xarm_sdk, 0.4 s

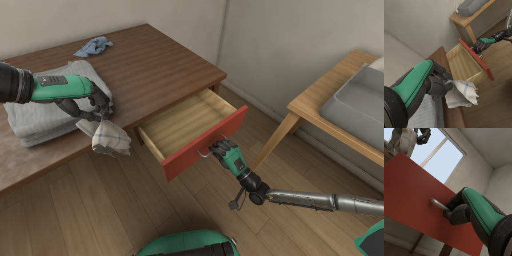R 456 -147 698, 78 48 -40, 33 22 92, 0, tips 16 40 123, 20 50 125, 3 46 124, -12 52 120, -28 55 109. L 452 172 935, 10 -14 -98, -52 83 -17, 0, tips 15 -41 123, 21 -55 125, 5 -53 124, -13 -49 122, -28 -51 109. Base. Head -8 42. Camera 160 -11 1236, 60 -10 -79, -14 -99 3
right.set_servo_cartesian([456.2, -147.0, 698.3, 113.4, 0.8, 121.7])
right.set_gripper_position(0)
right.move_thumb(15.8, 39.5, 123.0)
right.move_index(20.5, 49.9, 125.3)
right.move_middle(3.1, 45.8, 123.7)
right.move_ring(-12.3, 52.3, 120.3)
right.move_little(-27.5, 54.9, 109.3)
left.set_servo_cartesian([451.7, 172.1, 934.8, -170.0, 0.2, -147.8])
left.set_gripper_position(0)
left.move_thumb(15.4, -41.0, 122.9)
left.move_index(20.8, -54.9, 125.4)
left.move_middle(4.5, -52.9, 124.3)
left.move_ring(-12.8, -49.4, 122.0)
left.move_little(-28.1, -51.1, 109.2)
base.move(0.0, 0.0, 0.0)
head.move(-8.0, 42.1)

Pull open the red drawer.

right.set_servo_cartesian([448.4, -152.7, 699.0, 113.3, 0.3, 121.6])
right.move_thumb(20.5, 72.6, 104.4)
right.move_index(19.1, 28.8, 114.6)
right.move_middle(4.7, 39.8, 120.0)
right.move_ring(-12.0, 50.0, 119.2)
right.move_little(-26.7, 50.7, 108.3)
left.set_servo_cartesian([451.5, 171.9, 935.0, -170.0, 0.2, -147.8])
left.move_thumb(16.7, -53.3, 118.0)
left.move_index(20.2, -45.9, 122.0)
left.move_middle(4.7, -49.8, 122.8)
left.move_ring(-12.8, -49.3, 122.0)
left.move_little(-28.0, -51.0, 109.2)
base.move(0.0, -0.1, 0.0)
